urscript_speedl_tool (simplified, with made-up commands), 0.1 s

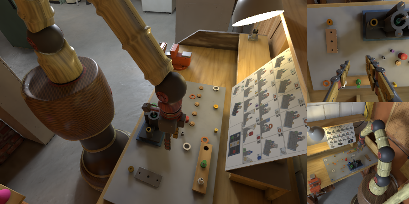R 18 578 321, -1 100 1, 34 -1 94, 44. Base. Camera 1522, -6 74 67, 100 8 0

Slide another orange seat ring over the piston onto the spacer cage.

speedl(in_tool([-0.155, -0.175, 0.069, 0.00, 0.00, 0.00]), a=5)
rq_move(171)
set_base([0.000, 0.000, 0.00])
